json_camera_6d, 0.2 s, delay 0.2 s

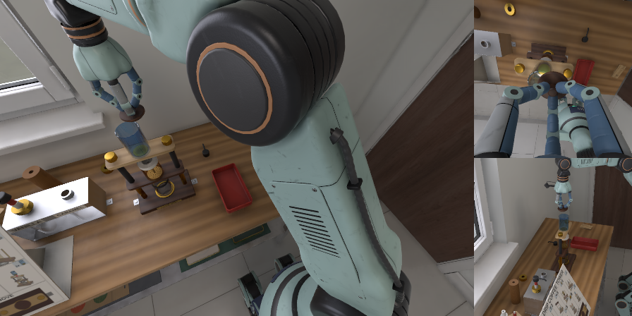R -252 -120 473, 0 57 82, 100 1 0, 13, tips 0 -14 145, 12 7 145, -13 7 145. Base. Camera 713, 0 -58 -81
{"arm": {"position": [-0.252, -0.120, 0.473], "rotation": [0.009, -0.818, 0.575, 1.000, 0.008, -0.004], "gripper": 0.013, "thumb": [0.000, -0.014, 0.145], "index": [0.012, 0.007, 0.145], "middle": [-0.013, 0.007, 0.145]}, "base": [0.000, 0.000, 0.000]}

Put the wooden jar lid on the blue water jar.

{"arm": {"position": [-0.272, -0.097, 0.465], "rotation": [-0.050, -0.815, 0.578, 0.999, -0.040, 0.031], "gripper": 0.000, "thumb": [0.000, -0.009, 0.143], "index": [0.005, 0.003, 0.141], "middle": [-0.005, 0.003, 0.142]}, "base": [0.000, 0.000, 0.000]}
